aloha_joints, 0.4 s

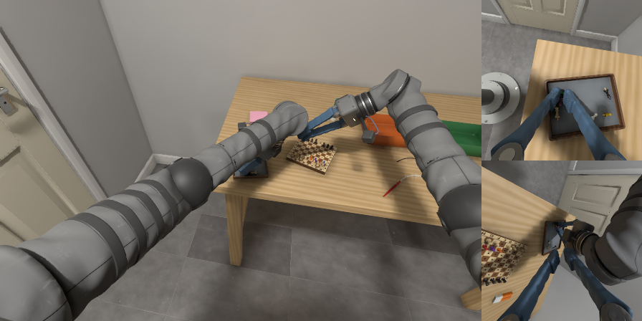R joints 66 12 -39 42 -123 107 131, 689 -39 166, -8 78 -62, -50 50 70, 10. L joints 62 -5 -52 40 69 -135 -7, 651 125 21, 0 47 -88, 100 1 0, 7. Camera 99 17 629, 68 15 -71, 21 -98 0
[1.076, -0.091, -0.912, 0.702, 1.203, -2.361, -0.122, 0.06, 1.160, 0.212, -0.678, 0.727, -2.141, 1.871, 2.290, 0.08]

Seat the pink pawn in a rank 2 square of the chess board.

[1.076, -0.083, -0.847, 0.782, 1.272, -2.524, -0.026, 0.07, 1.160, 0.212, -0.678, 0.728, -2.141, 1.871, 2.290, 0.08]
